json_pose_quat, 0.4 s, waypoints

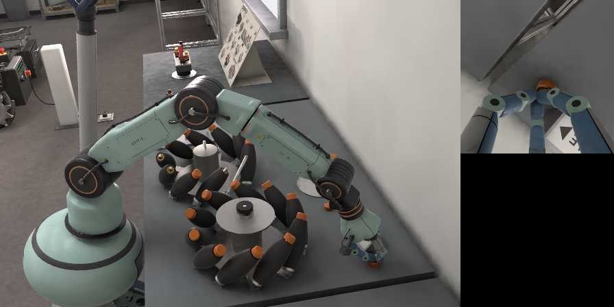R 645 -240 30, 42 -5 -91, -34 92 -21, 3, tips 0 -10 147, 7 4 146, -9 5 147. Base. Camera 273 -1148 895, 3 86 -51, 99 -8 -7
{"arm": {"position": [0.645, -0.240, 0.030], "rotation": [0.205, -0.190, 0.958, -0.068], "gripper": 0.003, "thumb": [0.000, -0.010, 0.147], "index": [0.007, 0.004, 0.146], "middle": [-0.009, 0.005, 0.147]}, "base": [0.000, 0.000, 0.000]}

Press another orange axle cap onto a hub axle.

{"arm": {"position": [0.638, -0.238, 0.038], "rotation": [0.203, -0.190, 0.958, -0.067], "gripper": 0.008, "index": [0.014, 0.008, 0.149]}}
